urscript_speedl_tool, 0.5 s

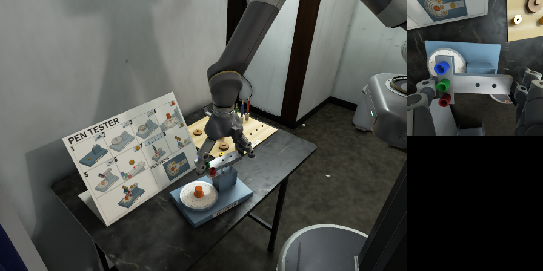R 55 598 732, 0 100 0, 83 0 55, 138, tips 0 -82 177, 30 95 176, 0 79 179, -30 100 175. Base. Camera 745, 0 57 82, 100 1 0

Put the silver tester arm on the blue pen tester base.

speedl(in_tool([-0.003, -0.004, 0.015, 0.00, 0.00, 0.00]), a=5)
rq_move(49)
set_thumb([0.000, 0.000, 0.000])
set_index([0.000, 0.000, 0.000])
set_middle([0.000, 0.000, 0.000])
set_ring([0.000, 0.000, 0.000])
set_base([0.000, 0.000, 0.000])
